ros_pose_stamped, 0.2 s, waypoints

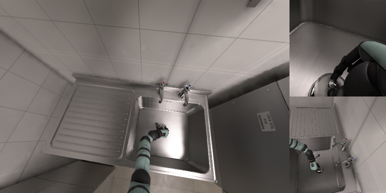R 355 -163 56, 38 2 -93, -8 -100 -5, 6, tips 15 31 124, 22 60 125, 5 45 62, -12 43 55, -28 40 51. Base. Camera 257 8 1054, 38 5 -92, 14 -99 0
pose: {position: {x: 0.3546, y: -0.1634, z: 0.0557}, orientation: {x: -0.980, y: 0.044, z: -0.193, w: 0.017}}
gripper: {position: 0.0060}
thumb: {thumb_x: 0.0151, thumb_y: 0.0312, thumb_z: 0.1242}
index: {index_x: 0.0216, index_y: 0.0596, index_z: 0.1254}
middle: {middle_x: 0.0050, middle_y: 0.0447, middle_z: 0.0624}
ring: {ring_x: -0.0118, ring_y: 0.0428, ring_z: 0.0552}
little: {little_x: -0.0277, little_y: 0.0398, little_z: 0.0512}
base: {forward: 0.0000, left: 0.0000, turn_left: 0.000}

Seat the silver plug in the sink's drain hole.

pose: {position: {x: 0.3526, y: -0.1637, z: 0.0408}, orientation: {x: -0.980, y: 0.044, z: -0.193, w: 0.017}}
gripper: {position: 0.0000}
thumb: {thumb_x: 0.0193, thumb_y: 0.0530, thumb_z: 0.1163}
index: {index_x: 0.0195, index_y: 0.0390, index_z: 0.1164}
ring: {ring_x: -0.0116, ring_y: 0.0423, ring_z: 0.0556}
little: {little_x: -0.0274, little_y: 0.0398, little_z: 0.0511}
base: {forward: -0.0003, left: 0.0001, turn_left: 0.000}
